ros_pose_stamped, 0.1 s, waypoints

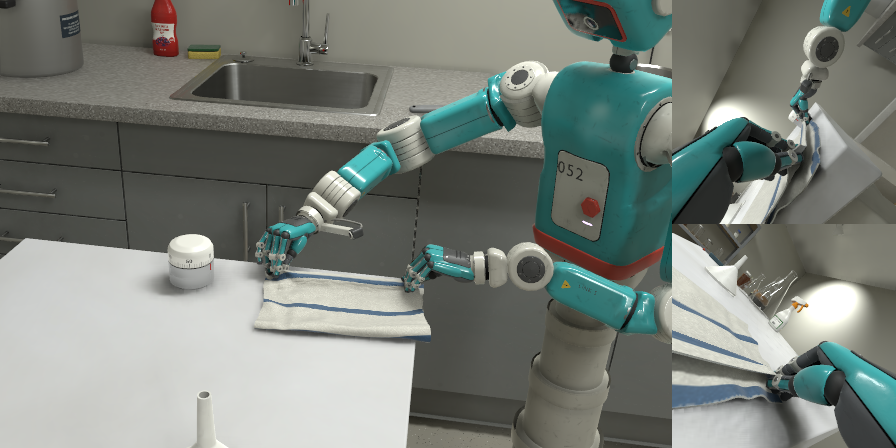R 499 -181 932, 54 26 -80, 81 11 58, 0, tips 10 28 83, 11 36 83, 4 27 82, -8 28 80, -18 45 72. L 368 -53 940, 50 -49 -72, -52 50 -70, 0, tips 13 -28 83, 17 -34 83, 3 -27 83, -8 -29 81, -18 -30 72. Camera 996 592 1452, -55 -71 -43, -80 60 4
right_pose: {position: {x: 0.4992, y: -0.1813, z: 0.9323}, orientation: {x: 0.602, y: 0.733, z: 0.289, w: 0.132}}
right_gripper: {position: 0.0000}
right_thumb: {thumb_x: 0.0104, thumb_y: 0.0279, thumb_z: 0.0830}
right_index: {index_x: 0.0113, index_y: 0.0360, index_z: 0.0835}
right_middle: {middle_x: 0.0040, middle_y: 0.0267, middle_z: 0.0825}
right_ring: {ring_x: -0.0083, ring_y: 0.0278, ring_z: 0.0805}
right_little: {little_x: -0.0177, little_y: 0.0449, little_z: 0.0719}
left_pose: {position: {x: 0.3677, y: -0.0526, z: 0.9397}, orientation: {x: -0.362, y: 0.853, z: -0.347, w: 0.145}}
left_gripper: {position: 0.0000}
left_thumb: {thumb_x: 0.0127, thumb_y: -0.0278, thumb_z: 0.0831}
left_index: {index_x: 0.0165, index_y: -0.0342, index_z: 0.0832}
left_middle: {middle_x: 0.0034, middle_y: -0.0272, middle_z: 0.0826}
left_ring: {ring_x: -0.0078, ring_y: -0.0287, ring_z: 0.0806}
left_little: {little_x: -0.0176, little_y: -0.0299, little_z: 0.0723}

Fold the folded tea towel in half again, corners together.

right_pose: {position: {x: 0.5003, y: -0.1811, z: 0.9321}, orientation: {x: 0.602, y: 0.733, z: 0.289, w: 0.132}}
right_gripper: {position: 0.0001}
right_thumb: {thumb_x: 0.0123, thumb_y: 0.0474, thumb_z: 0.0753}
right_index: {index_x: 0.0130, index_y: 0.0250, index_z: 0.0791}
right_middle: {middle_x: 0.0030, middle_y: 0.0242, middle_z: 0.0810}
right_ring: {ring_x: -0.0083, ring_y: 0.0285, ring_z: 0.0804}
right_little: {little_x: -0.0186, little_y: 0.0455, little_z: 0.0719}
left_pose: {position: {x: 0.3672, y: -0.0536, z: 0.9388}, orientation: {x: -0.362, y: 0.853, z: -0.347, w: 0.145}}
left_thumb: {thumb_x: 0.0121, thumb_y: -0.0455, thumb_z: 0.0756}
left_index: {index_x: 0.0130, index_y: -0.0230, index_z: 0.0782}
left_middle: {middle_x: 0.0033, middle_y: -0.0248, middle_z: 0.0811}
left_ring: {ring_x: -0.0078, ring_y: -0.0291, ring_z: 0.0806}
left_little: {little_x: -0.0181, little_y: -0.0315, little_z: 0.0724}
